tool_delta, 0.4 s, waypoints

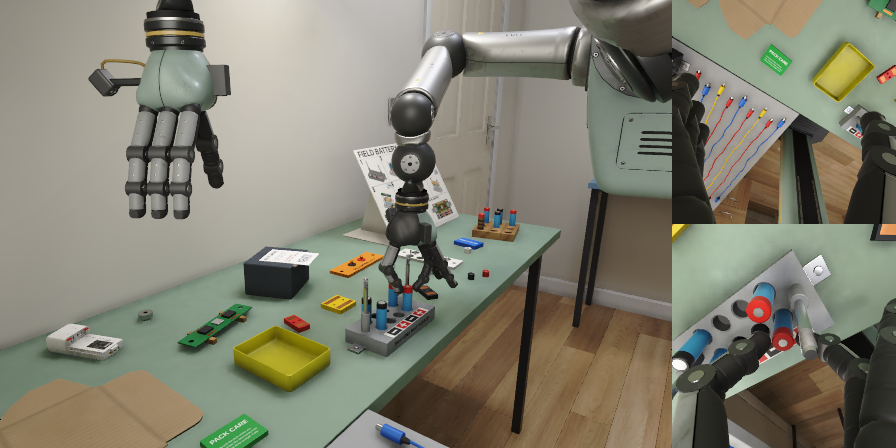R 134 351 821, 0 100 0, 92 0 38, 20, tips 0 -20 145, 23 85 143, 0 18 146, -23 85 143. L -166 103 522, 1 100 0, 13 0 99, 126, tips 0 76 145, 23 -74 147, 0 -74 147, -23 -74 147. Base. Camera 428, 0 27 96, 100 1 0

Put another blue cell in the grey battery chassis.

R500500492500500500509t500496500i500516488m500504500r500516488 L500500500500500500500
